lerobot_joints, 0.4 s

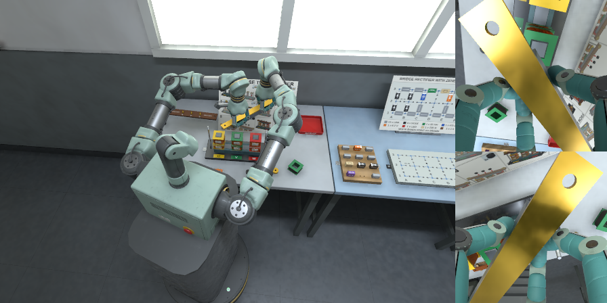R joints 111 10 -106 53 -104 114 -56, 618 -89 253, 0 0 -100, -50 -87 0, 20, tips 0 -27 147, 5 13 141, -6 13 142. L joints 106 10 -85 87 -117 122 97, 480 -9 251, -1 0 -100, 50 87 0, 20, tips 0 27 147, 5 -13 141, -6 -13 142. Torso joints 316. Base. Camera -287 -358 1175, 52 28 -81, 43 -90 -3
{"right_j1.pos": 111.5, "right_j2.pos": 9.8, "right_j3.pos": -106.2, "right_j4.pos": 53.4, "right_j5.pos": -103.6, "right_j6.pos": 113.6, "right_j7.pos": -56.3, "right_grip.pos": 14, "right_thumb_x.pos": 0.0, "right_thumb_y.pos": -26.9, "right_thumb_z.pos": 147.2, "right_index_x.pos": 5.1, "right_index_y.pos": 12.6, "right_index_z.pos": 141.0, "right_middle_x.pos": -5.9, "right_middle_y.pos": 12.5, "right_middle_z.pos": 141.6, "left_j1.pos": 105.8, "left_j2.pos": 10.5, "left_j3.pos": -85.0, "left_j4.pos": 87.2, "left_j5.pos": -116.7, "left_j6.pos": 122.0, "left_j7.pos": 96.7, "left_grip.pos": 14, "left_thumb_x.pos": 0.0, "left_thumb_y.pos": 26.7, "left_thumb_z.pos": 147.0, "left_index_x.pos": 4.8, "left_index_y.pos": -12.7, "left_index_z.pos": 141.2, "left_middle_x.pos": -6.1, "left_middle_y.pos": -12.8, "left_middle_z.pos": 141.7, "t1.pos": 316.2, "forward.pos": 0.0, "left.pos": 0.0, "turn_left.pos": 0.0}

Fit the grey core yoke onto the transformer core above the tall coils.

{"right_j1.pos": 114.7, "right_j2.pos": 13.7, "right_j3.pos": -104.7, "right_j4.pos": 62.3, "right_j5.pos": -103.5, "right_j6.pos": 115.1, "right_j7.pos": -44.5, "right_grip.pos": 4, "right_thumb_x.pos": 0.0, "right_thumb_y.pos": 8.0, "right_thumb_z.pos": 128.2, "right_index_x.pos": -14.1, "right_index_y.pos": -8.4, "right_index_z.pos": 122.7, "right_middle_x.pos": 14.6, "right_middle_y.pos": -8.4, "right_middle_z.pos": 121.6, "left_j1.pos": 108.7, "left_j2.pos": 12.4, "left_j3.pos": -84.5, "left_j4.pos": 90.1, "left_j5.pos": -114.1, "left_j6.pos": 123.1, "left_j7.pos": 90.0, "left_grip.pos": 4, "left_thumb_x.pos": 0.0, "left_thumb_y.pos": -8.8, "left_thumb_z.pos": 127.4, "left_index_x.pos": -15.0, "left_index_y.pos": 8.6, "left_index_z.pos": 120.3, "left_middle_x.pos": 15.1, "left_middle_y.pos": 8.6, "left_middle_z.pos": 120.9, "t1.pos": 316.5, "forward.pos": 0.0, "left.pos": 0.0, "turn_left.pos": 0.0}
